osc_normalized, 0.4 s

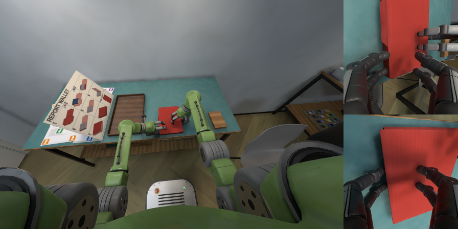R 532 -90 29, 0 30 -95, -2 95 30, 57, tips 18 -36 147, 18 37 147, -18 38 147, -18 -36 147. L 478 34 47, 31 -65 -70, -2 -74 68, 45, tips 18 33 147, 18 -28 146, -18 -34 146, -18 33 147. Base. Head -5 55. Camera 103 -6 737, 57 -5 -82, -9 -100 0

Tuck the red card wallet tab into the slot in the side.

[0.000, 0.000, 0.000, 0.000, 0.000, 0.000, 0.12, 0.007, -0.009, 0.001, 0.000, -0.008, -0.004, 0.000, 0.000, 0.000, 0.000, -0.008, -0.003, 0.013, -0.002, 0.015, 0.098, -0.366, 0.162, 0.22, 0.000, 0.000, 0.000, 0.000, -0.021, 0.003, 0.000, 0.000, 0.000, 0.000, 0.000, 0.000, 0.000, 0.000, 0.000, 0.000, 0.000]
